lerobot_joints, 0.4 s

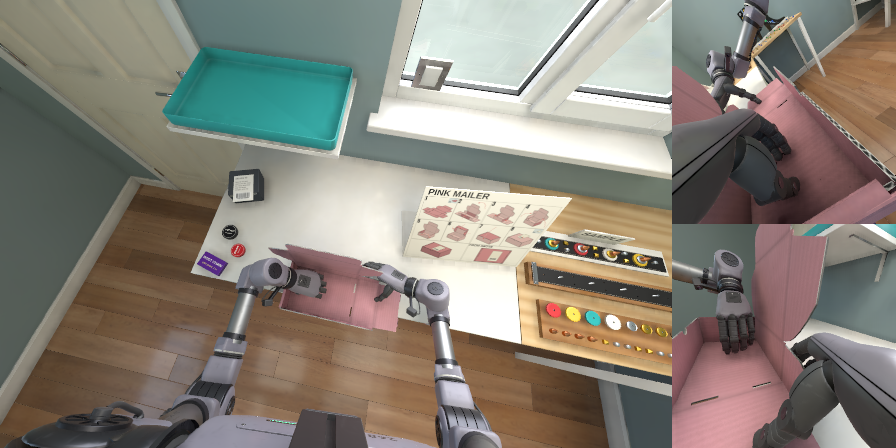R joints -9 10 73 -101 67 110, 322 -95 808, -23 56 -79, 71 66 26, 96, tips 18 -8 123, 26 105 124, 5 106 125, -16 106 122, -40 102 103. L joints -12 6 92 -137 84 79, 279 104 798, 2 -1 -100, 10 100 -1, 32, tips 15 -23 124, 23 -70 125, 5 -70 125, -13 -71 121, -33 -71 109. Torso joints 637. Base. Head 7 69. Camera 215 7 1644, 36 4 -93, 12 -99 0
{"right_j1.pos": -9.5, "right_j2.pos": 9.8, "right_j3.pos": 72.6, "right_j4.pos": -100.9, "right_j5.pos": 67.5, "right_j6.pos": 109.8, "right_grip.pos": 100, "right_thumb_x.pos": 18.5, "right_thumb_y.pos": -8.2, "right_thumb_z.pos": 123.0, "right_index_x.pos": 25.9, "right_index_y.pos": 105.1, "right_index_z.pos": 124.2, "right_middle_x.pos": 5.0, "right_middle_y.pos": 106.4, "right_middle_z.pos": 125.4, "right_ring_x.pos": -16.1, "right_ring_y.pos": 106.3, "right_ring_z.pos": 121.6, "right_little_x.pos": -39.7, "right_little_y.pos": 102.1, "right_little_z.pos": 103.1, "left_j1.pos": -12.5, "left_j2.pos": 5.7, "left_j3.pos": 92.3, "left_j4.pos": -136.7, "left_j5.pos": 84.4, "left_j6.pos": 79.0, "left_grip.pos": 33, "left_thumb_x.pos": 15.0, "left_thumb_y.pos": -23.4, "left_thumb_z.pos": 124.3, "left_index_x.pos": 22.6, "left_index_y.pos": -70.5, "left_index_z.pos": 125.1, "left_middle_x.pos": 5.0, "left_middle_y.pos": -70.3, "left_middle_z.pos": 125.3, "left_ring_x.pos": -12.9, "left_ring_y.pos": -71.0, "left_ring_z.pos": 121.2, "left_little_x.pos": -33.2, "left_little_y.pos": -71.3, "left_little_z.pos": 109.5, "t1.pos": 637.2, "forward.pos": 0.0, "left.pos": 0.0, "turn_left.pos": 0.0, "pan.pos": 6.9, "tilt.pos": 68.8}

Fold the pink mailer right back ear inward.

{"right_j1.pos": -12.8, "right_j2.pos": 12.4, "right_j3.pos": 77.0, "right_j4.pos": -97.7, "right_j5.pos": 62.2, "right_j6.pos": 114.3, "right_grip.pos": 85, "right_thumb_x.pos": 14.4, "right_thumb_y.pos": 0.0, "right_thumb_z.pos": 124.7, "right_index_x.pos": 25.2, "right_index_y.pos": 98.1, "right_index_z.pos": 125.6, "right_middle_x.pos": 5.0, "right_middle_y.pos": 96.5, "right_middle_z.pos": 125.4, "right_ring_x.pos": -15.0, "right_ring_y.pos": 96.2, "right_ring_z.pos": 121.6, "right_little_x.pos": -38.1, "right_little_y.pos": 94.9, "right_little_z.pos": 107.1, "left_j1.pos": -12.7, "left_j2.pos": 4.9, "left_j3.pos": 92.2, "left_j4.pos": -139.5, "left_j5.pos": 83.8, "left_j6.pos": 79.0, "left_grip.pos": 41, "left_thumb_x.pos": 12.0, "left_thumb_y.pos": -15.7, "left_thumb_z.pos": 125.3, "left_index_x.pos": 22.7, "left_index_y.pos": -71.1, "left_index_z.pos": 125.1, "left_middle_x.pos": 5.0, "left_middle_y.pos": -70.3, "left_middle_z.pos": 125.2, "left_ring_x.pos": -13.3, "left_ring_y.pos": -71.8, "left_ring_z.pos": 121.3, "left_little_x.pos": -32.9, "left_little_y.pos": -71.7, "left_little_z.pos": 109.5, "t1.pos": 636.2, "forward.pos": 0.0, "left.pos": 0.0, "turn_left.pos": 0.0, "pan.pos": 7.0, "tilt.pos": 68.8}
